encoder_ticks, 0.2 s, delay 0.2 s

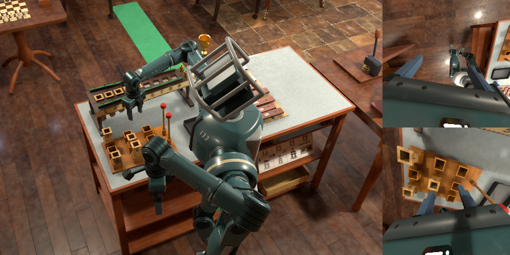R joints 76 80 -84 112 -96 84 74, 385 -390 209, 0 -1 -100, -66 -75 0, 56. L joints 3 126 31 117 -42 99 -141, 292 297 511, 0 0 -100, 0 -100 0, 110. Torso joints 494. Base. Camera 283 1056 1577, -8 -70 -71, -100 9 2
2911,2958,1092,3324,958,2998,2891,56,2085,3483,2396,3374,1567,3169,448,110,494,0,0,2048

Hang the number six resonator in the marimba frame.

2878,2821,1093,3383,904,3011,3348,56,2086,3483,2396,3375,1566,3168,449,110,494,0,0,2048
